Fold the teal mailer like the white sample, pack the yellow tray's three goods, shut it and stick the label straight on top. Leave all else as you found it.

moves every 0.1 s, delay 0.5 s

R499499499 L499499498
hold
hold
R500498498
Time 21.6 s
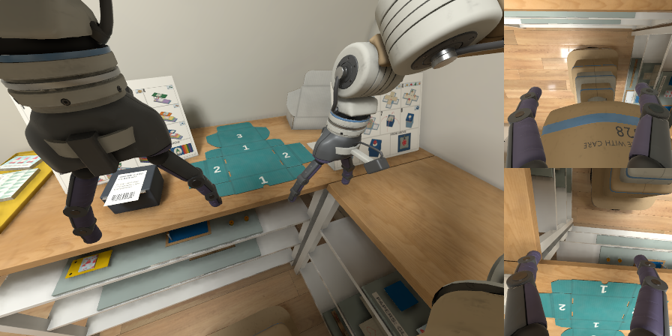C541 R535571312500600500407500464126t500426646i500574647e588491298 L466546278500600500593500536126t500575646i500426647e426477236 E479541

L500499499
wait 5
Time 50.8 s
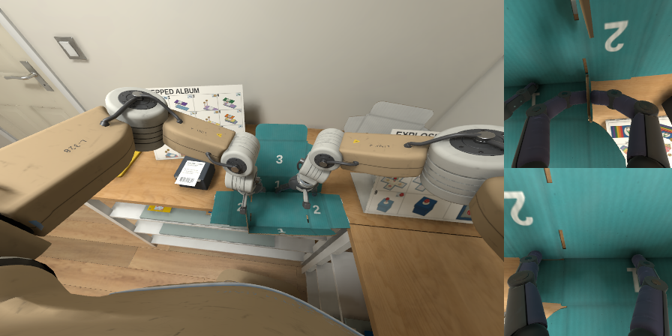C550 R538639333501596527400499508123t500428647i500568648e575545288 L495634331508590542401504512000t500509628i500495630e444546314 E512550

R518473483479532526500 Le500500501
R523477485480531526500i500502499
R529483485479532526500
R532490486479532526500
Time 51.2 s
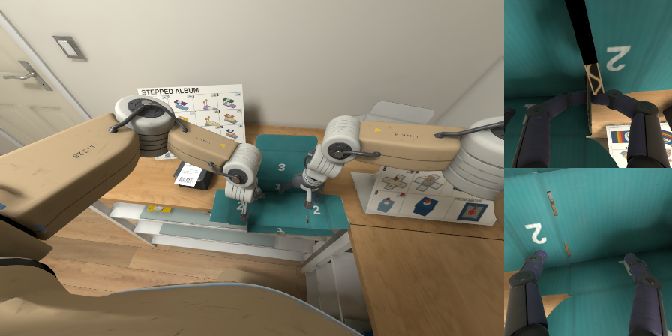C550 R537629324493598516404489527116t500431648i500564650e584540286 L495637329508590544401503512000t500509628i500495630e445548313 E512550

R534496489480532526500
R531500492480531526500
R525501493480531526500
R517501495484525520500
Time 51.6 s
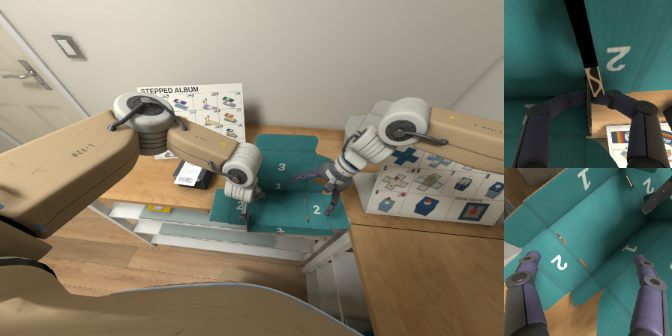C550 R544617317461592498436474572126t500425646i500573647e604541277 L495636329508590543401503512000t500509628i500495630e445547313 E512550

R507500497493512509500
hold
R498499499500500500500
hold
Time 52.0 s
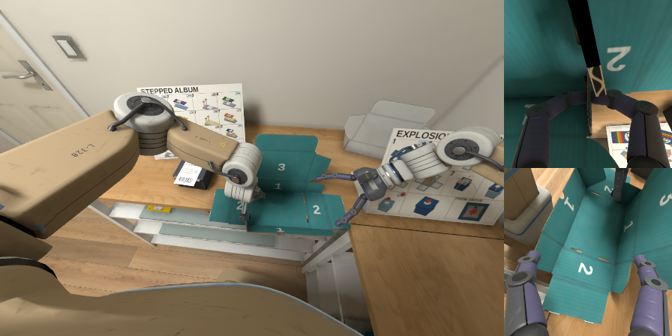C550 R557614313428569500486486598126t500425646i500574647e620551260 L494636329508590543401503512000t500509629i500495630e445547313 E512550

hold
Rt500499499i500502499
Rt500491495i500509495
Rt500482488i500519489
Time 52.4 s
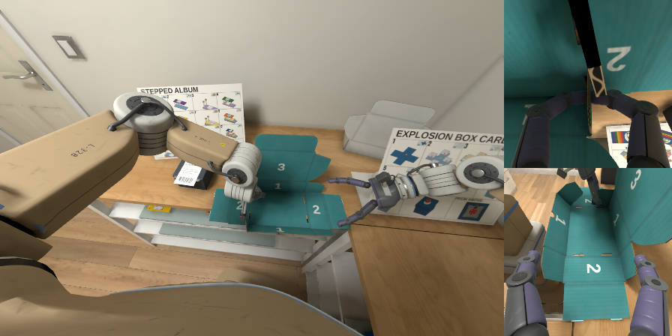C550 R561615312418556509510500599126t500425646i500574647e625557252 L494636329508590543401503512000t500509629i500495630e445547313 E512550

Rt500477484i500524485
Rt500482485i500520486
Ri500512491
hold
Rt500499499
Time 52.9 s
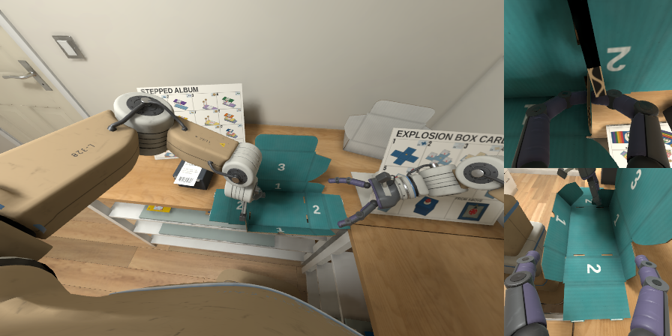C550 R561615312418556508510500599126t500423645i500576645e625557252 L494636329508590543401503512000t500509629i500495630e445547313 E512550

hold
R496509496504504498500 Lt500486492i500521485
R491526491511511495500
R489531488515516494500e513520455
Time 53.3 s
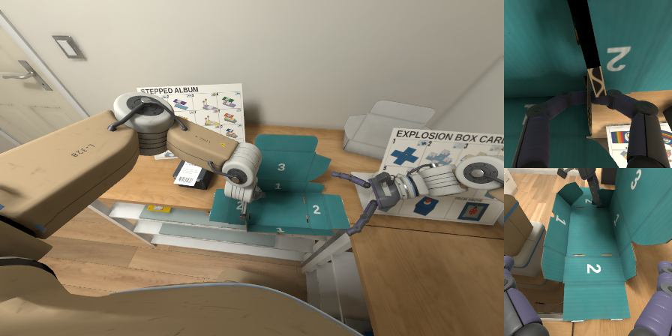C550 R561615312418556508510500599126t500399627i500600630e625557252 L494636329508590543401503512000t500509629i500495630e445547313 E512550

R490525490516520496500
R489515499512516499500
R486507512505508501500
R482504519498498501500
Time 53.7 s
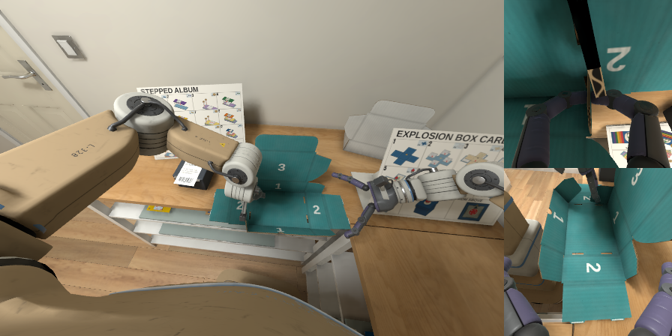C550 R561618311420558514514495599126t500399626i500602629e626558250 L494636329508590543401503512000t500509629i500495630e445547313 E512550

R480503518491488500500
R478503514487482500500
R474505513485479501500
R479502509487484499500i500487508
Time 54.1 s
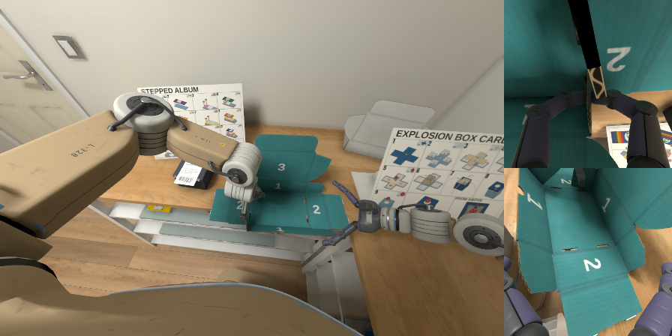C550 R556628311429556543536476590126t500399626i500602629e629566234 L494636329508590544401503512000t500509629i500495630e445547314 E512550

R490496503494492496500
R498494498498497496500t500505503i500496503 L499502499
Ri500501500
R500498498t500508506i500497502 Lt500493496i500512493
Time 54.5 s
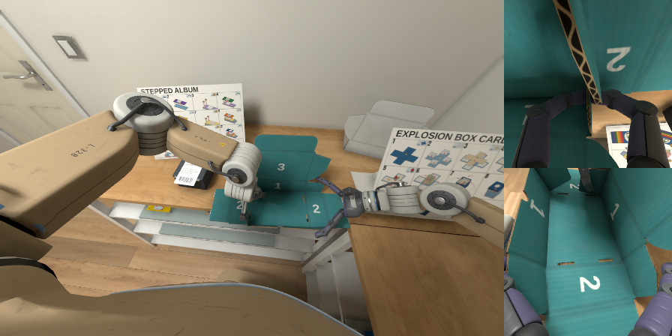C550 R547630317422559519517491598126t500398626i500602629e621568250 L494636329508590544401503511000t500509629i500495630e445547313 E512550

Ri500494504 L499501499t500500499i500501500
Rt500506505i500493504 L498500499t500502500i500498500
Rt500505504i500493504 Lt500504500i500496500
Rt500508506i500490505 L499493500t500511501i500487500
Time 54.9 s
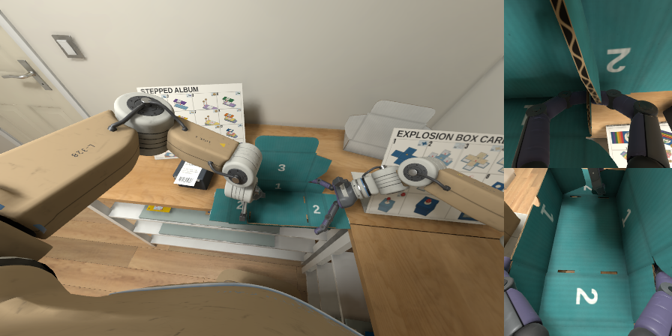C550 R544630317422563504505500600126t500401627i500594634e612564264 L494636329508590544401503512000t500509629i500495630e445547313 E512550

Rt500509506i500488505 L499481500t500524501i500474499e500485502
Rt500509506i500488506 L492469492498500496500t500519502i500477500e487470506
Ri500489505 L479462480494500490500i500486500e460466510
Ri500490504 L465470472490501485500t500502501
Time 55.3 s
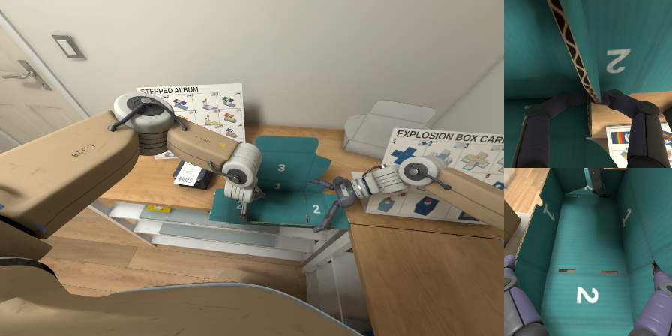C550 R544629317423563504505500600126t500406632i500591636e612564264 L494636329508590543401503512001t500511629i500493630e445547313 E512550

Rt500505503i500490504 L452490469488501483500
Rt500505503i500491504 L448510467488501483500e392530482
Rt500506503i500491504 L452522464489501484500t500499499
Rt500506504i500489505 L462524466489501484500
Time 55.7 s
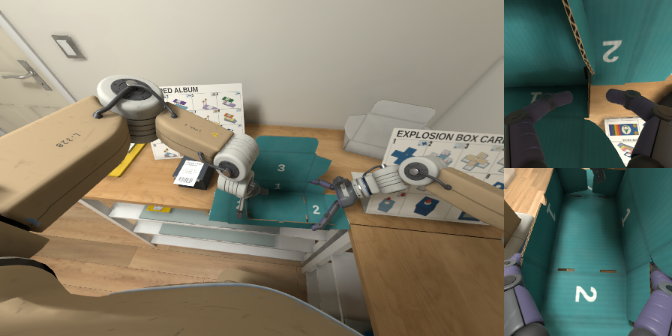C550 R544629317423563504505500600126t500412637i500584639e612564264 L492627326512590541401508512045t500532631i500471630e443540314 E512550

Rt500518510i500476510 L472521473489500483500
L482514484492500487500
Rt500513507i500483508 L491505493497500493500
Rt500509504i500487505 L498501498
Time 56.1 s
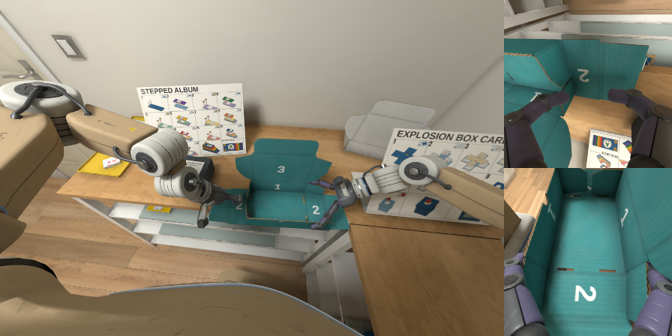C550 R545629317423563504505501600126t500415638i500579641e612563264 L474626312535590526406533510048t500533631i500469630e406541312 E512550

Rt500507503i500490504
Ri500492503
Rt500506503i500495502 L498505499500501500500
Rt500506503i500496502 L494515499
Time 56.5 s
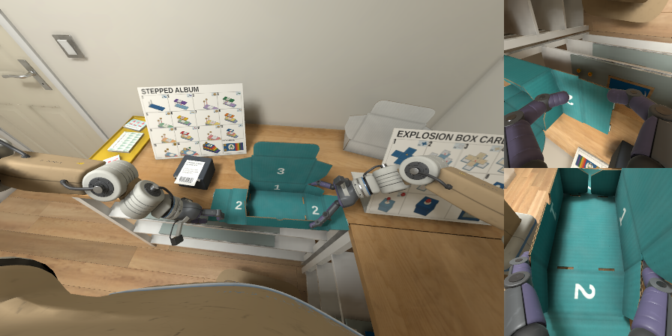C550 R545629318423563504505500600126t500420643i500575645e613563265 L464633303552584515415552504047t500532630i500469630e377552292 E512550

Rt500505503i500497502 L496521501
L502520503
Ri500496502 L510513507
Ri500496502 L517505513
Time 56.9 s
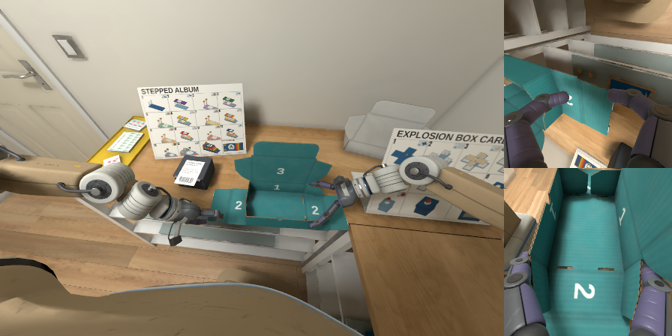C550 R545629318423563504505500600126t500419642i500576645e613563264 L464634303553583515415553504047t500532630i500469630e375552290 E512550

L517492513
L510480507502500500500
Ri500496501 L506471505503498500500
L507465510504497499500e501483507
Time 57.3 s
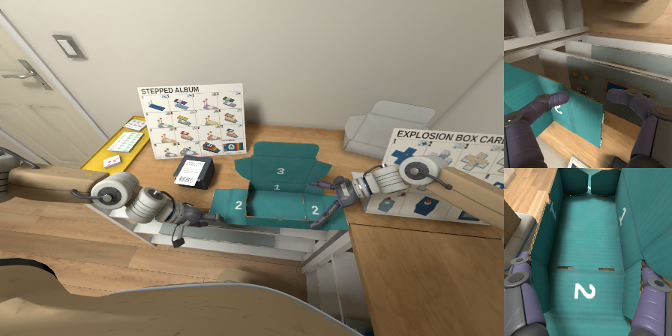C550 R545629318423563504505500600126t500418643i500578645e613563264 L463643304553584514415553505047t500532630i500469630e376556290 E512550

Ri500496502 L513461515505497498500e506481511
Rt500505502 L521459518506496497500e513481516
L529460519506496497500
L537463520505496496500
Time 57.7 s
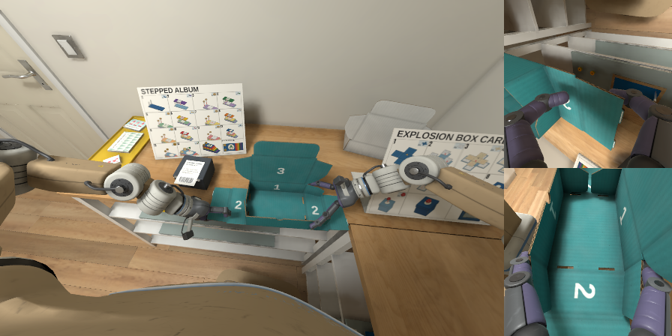C550 R545629317423563504505501600126t500418643i500579644e612563264 L469638309553583516415553505047t500532630i500469630e380557294 E512550

L544469518505496495500
L549477513506496495500
L549487507506496496500
L543497501505497498500t500498499
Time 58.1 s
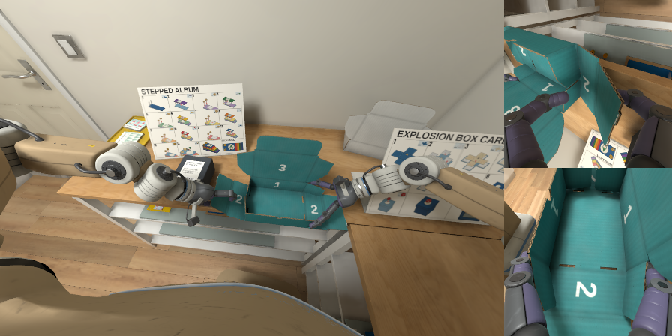C550 R545629318423563504506501600126t500419643i500583642e613563264 L476621316555580525417556505048t500533631i500469630e383549298 E512550

L535507497503498499500e541508509
L529515496502498499500e533512505
L513510497502498499500e513513501
L491492499502499497500e485503497
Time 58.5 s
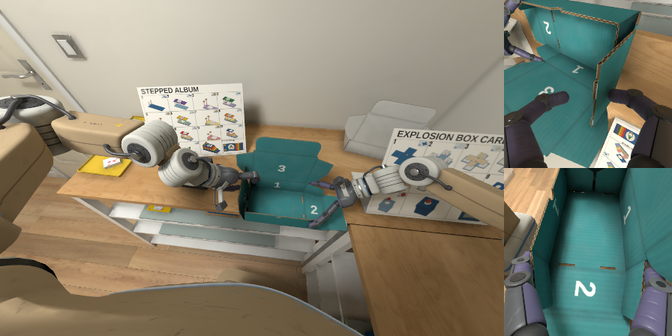C550 R545629318423563505506500600126t500421643i500581643e613564264 L495609323558573535421561505048t500533630i500469630e398545309 E512550

L469485501502499494500e455499490
L453492501501498492500t500501501e431509477
L440501502501499491500
L430506504501499490500t500501501
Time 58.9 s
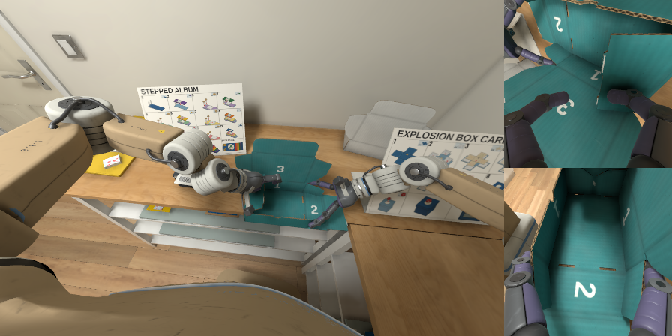C550 R544629317423563504505500600126t500421643i500581643e612564264 L510613323558571540421562504046t500532629i500469630e416548314 E512550

L428512503502498490500t500501501
L435518499502498490500
L452524496502498491500
L468530495502498493500t500500499
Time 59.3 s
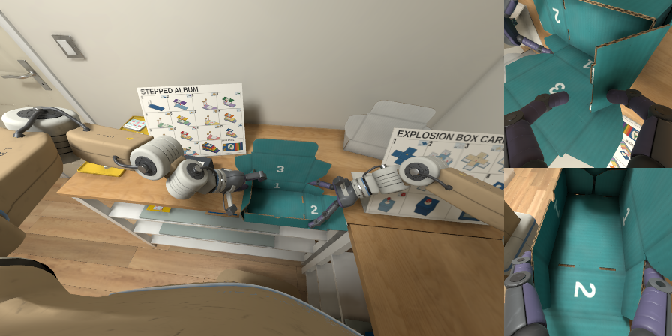C550 R544629317423563504505500600126t500421644i500581643e612564264 L495610324563565542427568504046t500531630i500469630e400550309 E512550

L488530493502498495500
L511524490502498498500e513522509
L532511489
L548494489501499499500
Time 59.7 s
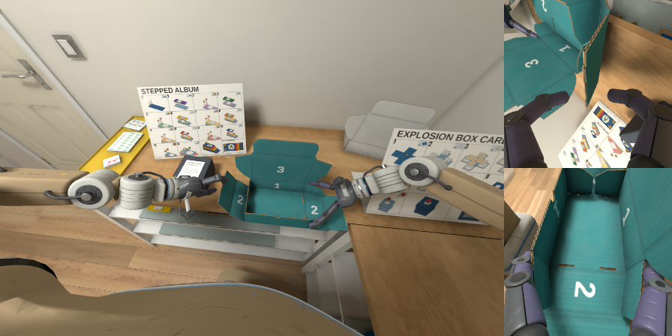C550 R545629318423563504505500600126t500421644i500580643e613564264 L468617325570555545437577503047t500532631i500469630e370554283 E512550

L542488490
L520493494500500499500
hold
hold
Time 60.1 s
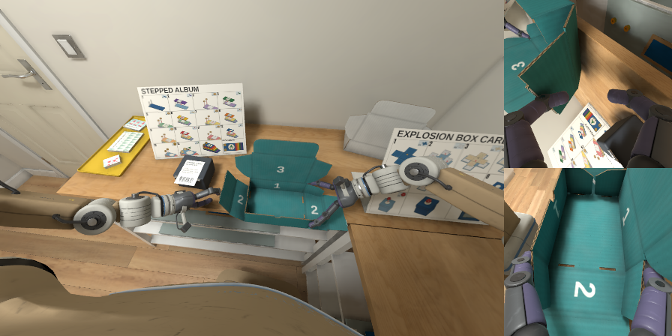C550 R545629318423563504505500600126t500421644i500580644e613563264 L466628322572550548441581503047t500532630i500469630e369560279 E512550

hold
L523496498501499499500
L545494496501498500500i500499501
L541498496502498510500e541517524
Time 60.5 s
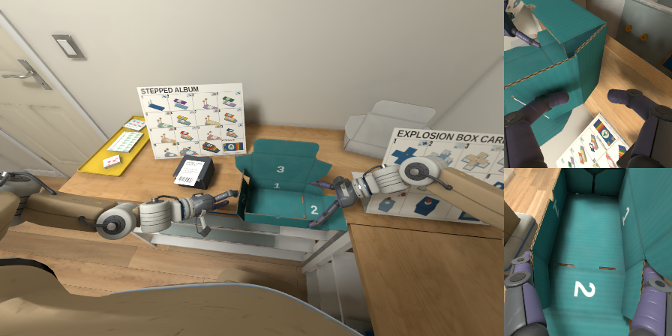C550 R544629318423563504505500600126t500421643i500580644e612563264 L480625319573549549443582503047t500532630i500469630e377568284 E512550

L527502496503499519500t500500501i500500501
L515504497502499520500t500499501
L507505497502499518500
L504506498502500516500i500499501
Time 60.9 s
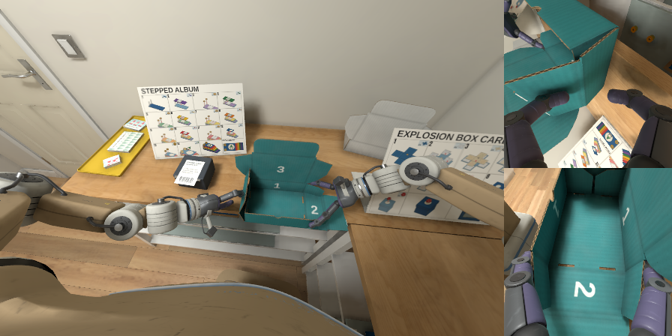C550 R545629318423563504505500600126t500421643i500580644e613563264 L487625319573547550444583503047t500532630i500469630e380570286 E512550

L504507497502500515500t500498500e526509506
L505507497502500515500i500503500e530530490
R497500498 L505506498502500514500t500496500i500506499e536550471
L503505500502499514500e544560452
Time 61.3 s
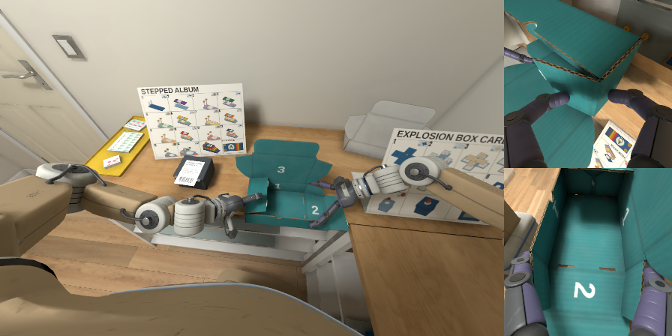C550 R545629318423563504505500600126t500420643i500580644e613563264 L496626318558562553426567504047t500533630i500470630e395575295 E512550

L500507500502499515500i500504500
L499508500501499515500t500495499i500502500
L499509499501499514500
L498509498502499512500e514503494
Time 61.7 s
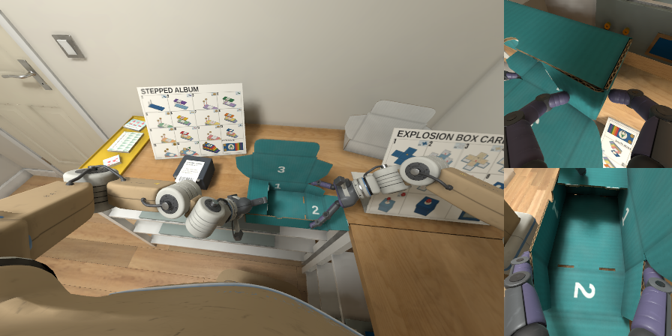C550 R545629318423563504505500600126t500420643i500580644e613563264 L497628318543571555413548507048t500534630i500470630e406580297 E512550

Rt500502501i500497501 L497510499502499510500t500494499i500505500
Rt500501500i500499500 L496510499502499510500i500506500
Rt500498499i500502499 L496509499502500510500t500494498i500507499
Rt500496498i500504498 L496507499501500508500t500495499i500507499
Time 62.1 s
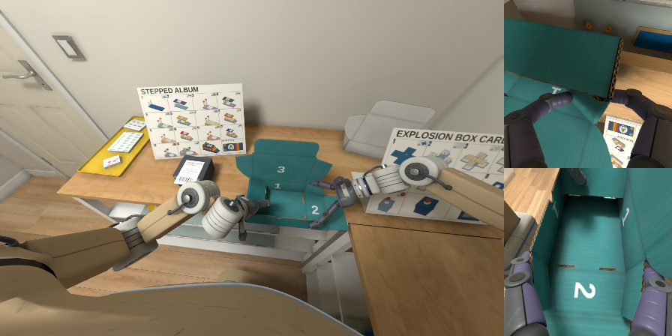C550 R545629318423563504505500600126t500420643i500581643e612564264 L497631319527578557404529506042t500532630i500473629e425602275 E512550

R497499498t500491494i500508494 L496506499501500507500t500494499i500507499
Rt500478482i500520485 L496506499501500507500t500494499i500507498
R505495498t500478480i500521484 L496503500500500505500t500494499i500507499
R522489498t500484483i500516487 L496501500500500500500t500493499i500507498
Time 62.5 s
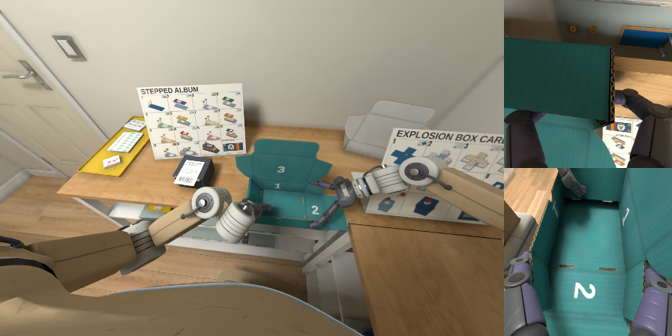C550 R545629318423563504505500600126t500419643i500582642e612564264 L496636318514579559401513506034t500527629i500476629e430603274 E512550

R535486496t500498497i500503497 L496500499500500495500t500494499i500508498
R538488493t500499500i500497503 L496499499500500494500t500493499i500508498
R534489487t500499500i500498502 L496499500499500494500t500496500i500506499
R523491478 L496498500499500494500t500496500i500506499
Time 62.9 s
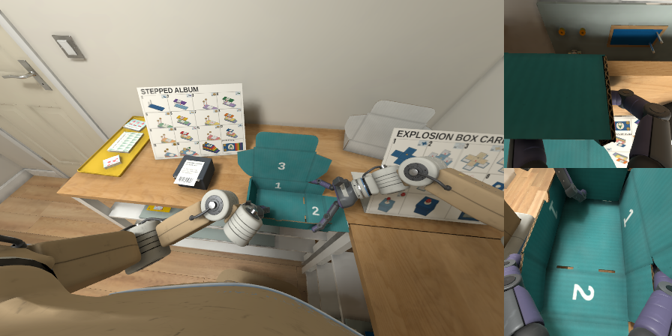C550 R544629317423563504505500600126t500403631i500597632e612564264 L495638318506580560400502506023t500522628i500483628e434602274 E512550

R510492471e519496474 Lt500496500i500507498
R501491466e520495471 L498498499501500501500t500495499i500507497
R497489471506494499500 L498499499501500505500t500495499i500508497
R495487484519483496500 L499499499500500507500t500495499
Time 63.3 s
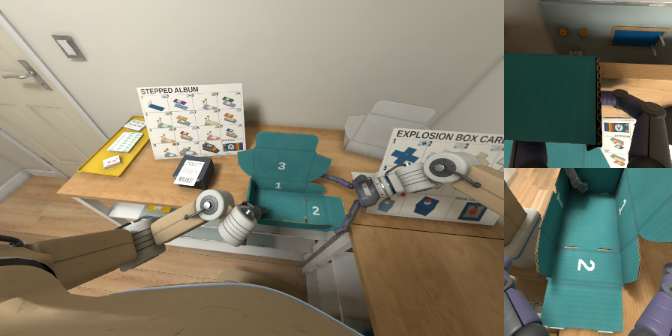C550 R559625315423563504506500600126t500398626i500604627e617559261 L494639318510579560401508506011t500516627i500488628e430602275 E512550

R493485494529475494500 L499498499500500506500t500495499i500508496
R492484498532473493500 Li500508496
R493484498532473493500 Li500509496
R493484497532472493500 Lt500495498
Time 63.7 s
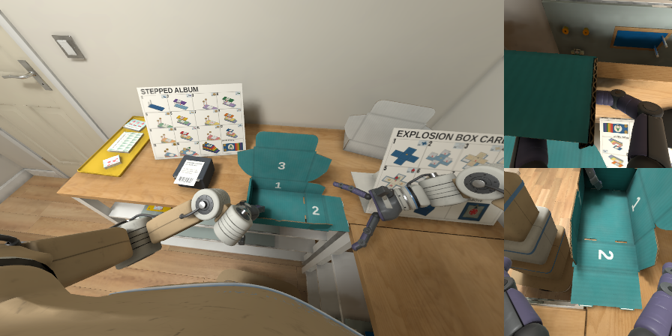C550 R564621303423564504505499600126t500398626i500603628e626557249 L493638318512579560401510506007t500513628i500489629e427602276 E512550

R494486497532473493500
R495488498533473493500
R496492498526478495500 Lt500494498i500510495
R498496498513489497500 L499499500
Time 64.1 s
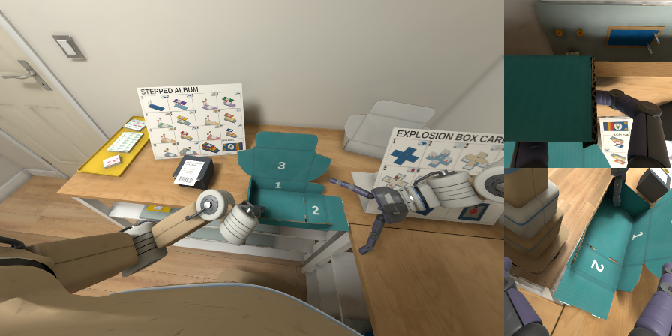C550 R562615300427568506468459585126t500398626i500603628e629552246 L492638318506580560400503506005t500512629i500490629e431603273 E512550

R499498499
hold
hold
hold
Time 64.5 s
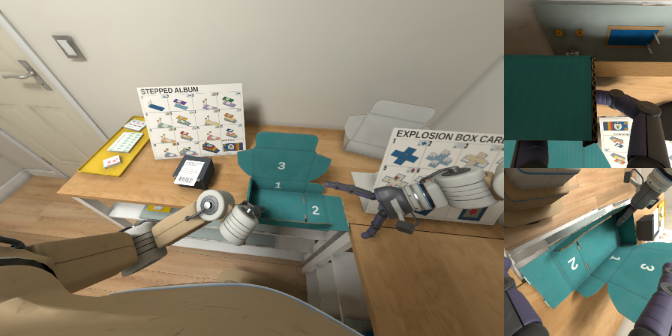C550 R560610300431571511436433538126t500398626i500603628e631549243 L492638318506580560400503506005t500512629i500491630e431603273 E512550

hold
R498499500
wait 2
Lt500493496i500513492
Li500512492
Lt500495497i500511493
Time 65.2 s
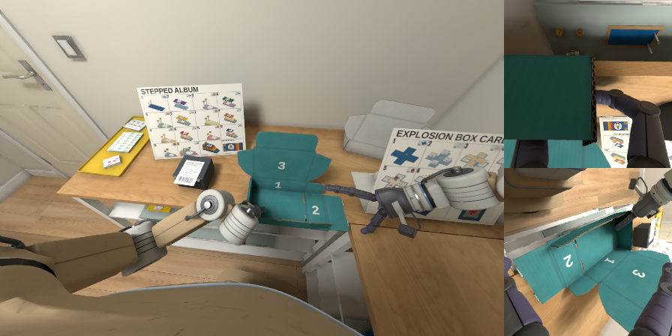C550 R560610300431572512434432530126t500398626i500603628e632548243 L492638319506580560400503506004t500512629i500490630e431603273 E512550

Rt500503503i500496503
Rt500511510i500488509 L499499499
Rt500520516i500478515
Rt500523516i500476515
Ri500482510
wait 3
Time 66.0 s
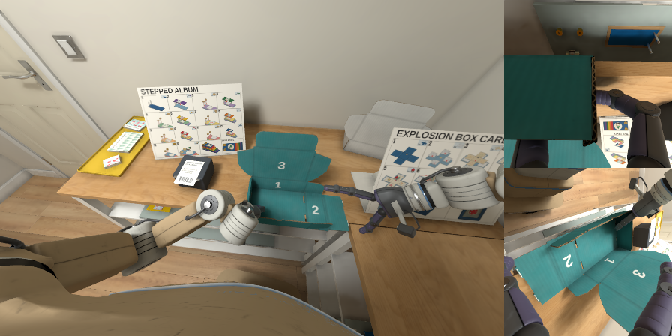C550 R559610300431572512434432530126t500402630i500599632e632548243 L492638319506580560400503506004t500512629i500491630e431603273 E512550

R492498502504496500500t500505500i500494500
R484498505508492500500t500512500i500487500 Lt500496499i500509495
R477499507510490500500i500488500 Lt500497499i500508495
R474499509510491500500t500509500i500489500 Li500507496
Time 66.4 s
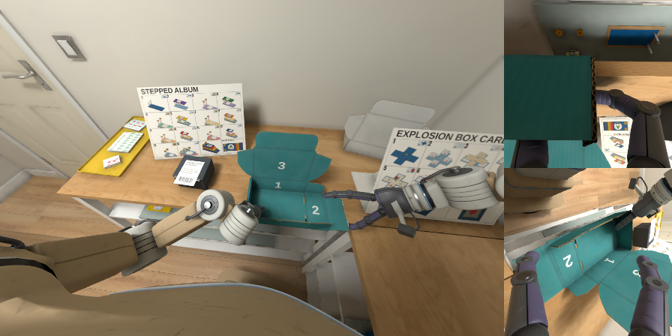C550 R559610300431572512434432530126t500424646i500576646e632548243 L492638318506580560400503506004t500512629i500491630e431603273 E512550

R472498510510491500500t500507500i500488500e490502518 Lt500498499i500506496
R472498510510491500500t500506500i500488500
R472498510510491500500t500505499i500489500 Lt500498500
R472498510510491500500t500506499i500488496 Li500505497
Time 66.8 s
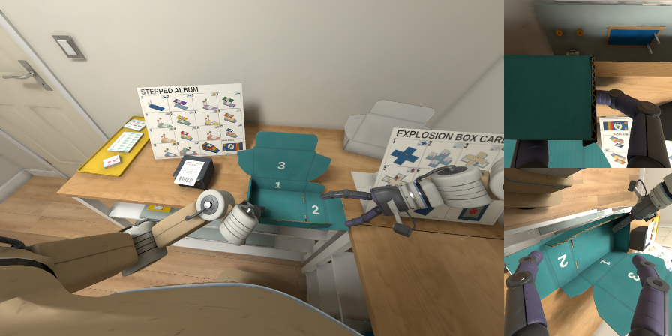C550 R556610301430571512432430522120t500431647i500568647e631549245 L492638318506580560400503506005t500512629i500491630e431603273 E512550

R471498510510491500500t500507499i500488492
R472498510510491500500t500508500i500489489
R472498509510491500500t500509498i500495493
R473498509509492501500t500509495i500497494
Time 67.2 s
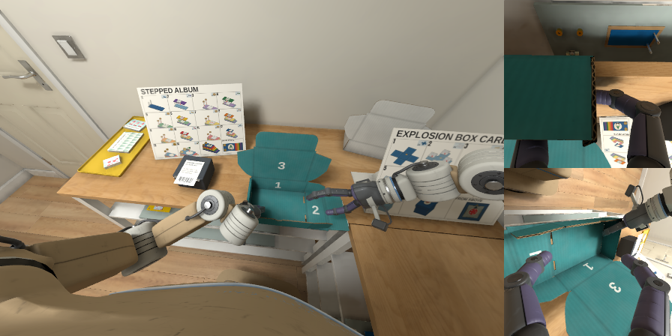C550 R545610306429569512431428501094t500442647i500553647e626550253 L493638318506580560400503506005t500512630i500491630e431603273 E512550

R473499510509492500500t500508492
R472499510510491500500t500505494
R472498510510491500500t500504494
R472498510510491500500t500503496
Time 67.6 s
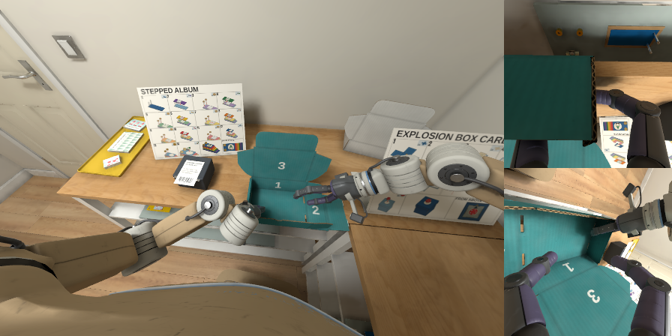C550 R532610310427567512432429480070t500451646i500537639e620553261 L493638318506580560400503506005t500512630i500490630e431603273 E512550

R472498510510491500500t500503496
R472498510510491500500t500501502i500496499
R472499510510491500500t500499502i500499500e477497515
R472500509510492500500t500500499i500499500e477497514 Lt500499500
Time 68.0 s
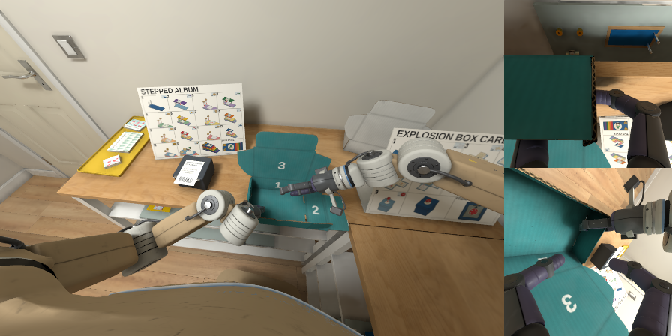C550 R520610315425565511437433461056t500461638i500534634e612555268 L493638318506580560400503506005t500512630i500490630e432603273 E512550

R472501508508494500500i500502500 Lt500498500
R473503507505496500500t500501497 Lt500498499i500506496
R472506505i500501500 Lt500497499i500507496
R473508503501500500500 Li500508495
